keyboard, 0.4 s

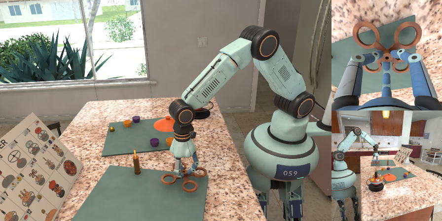R 32 609 751, 0 100 0, 50 0 -87, 19, tips 0 -17 145, 16 9 145, -15 9 145. Base. Camera 1590, -3 42 91, 100 6 0

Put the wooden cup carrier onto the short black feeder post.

> d15 r43 w81 e5 x15
